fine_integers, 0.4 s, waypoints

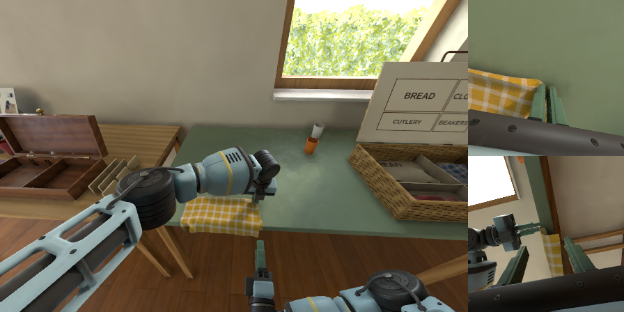R 396 -67 -8, 100 -1 0, 0 -1 -100, 60. L 566 -61 18, 11 4 -99, 1 -100 -4, 5. Base. Head 3 39. Camera 191 4 540, 78 4 -63, 5 -100 0
39596,-6673,-812,-12082,12170,-12236,6029,56620,-6082,1835,-30925,-143,-1761,501,0,0,0,503,6798

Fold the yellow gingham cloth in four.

39642,-6053,-1254,-12083,12172,-12234,7569,55928,-6056,1562,-30861,-130,-1480,411,-3,-8,0,511,6799
